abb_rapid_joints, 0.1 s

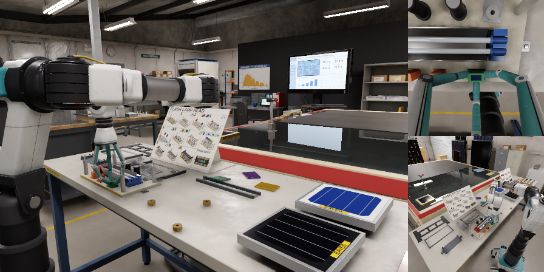R joints 87 38 -95 130 -99 86 57, 312 -66 33, 2 0 -100, -81 -58 -2, 24, tips 0 -23 198, 20 12 199, -7 5 196. Torso joints 374. Base. Camera -500 -718 374, 93 32 -18, 33 -94 -2
MoveAbsJ [87.3,38.1,-95.4,129.7,-99.1,86.4,56.6], vmax, fine, tool0;
g_MoveTo 23.9;
Set_thumb [0.0,-23.2,198.5];
Set_index [19.8,12.4,199.1];
Set_middle [-6.9,4.9,196.0];
Set_torso [373.7];
Set_base [0.0,0.0,0.0];

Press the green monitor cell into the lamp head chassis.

MoveAbsJ [87.2,38.1,-95.6,129.6,-99.3,86.3,56.5], vmax, fine, tool0;
g_MoveTo 9.2;
Set_thumb [0.0,-6.9,193.8];
Set_index [0.7,-8.2,190.1];
Set_middle [-6.0,3.6,196.0];
